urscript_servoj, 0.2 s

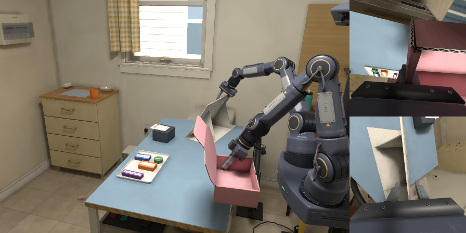R joints 62 28 17 65 -9 46 -116, 453 -695 245, 45 -21 -87, 78 -37 50, 40. L joints -69 38 -45 126 -43 11 -109, 429 54 173, 53 0 -85, 0 100 0, 9. Torso joints 564. Base. Camera 496 1126 776, 14 -93 -34, -99 -15 1
servoj([1.0806, 0.4926, 0.2998, 1.1274, -0.1612, 0.8013, -2.0159]) # right
rq_move(162) # right
servoj([-1.2129, 0.6560, -0.7797, 2.1933, -0.7568, 0.1930, -1.8957]) # left
rq_move(234) # left
set_torso([0.564])
set_base([0.000, 0.000, 0.0000])

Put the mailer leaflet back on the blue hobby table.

servoj([1.0808, 0.4961, 0.2999, 1.1230, -0.1611, 0.8022, -2.0171]) # right
rq_move(255) # right
servoj([-1.2148, 0.6573, -0.7801, 2.1923, -0.7569, 0.1959, -1.8954]) # left
rq_move(255) # left
set_base([0.000, 0.000, 0.0001])
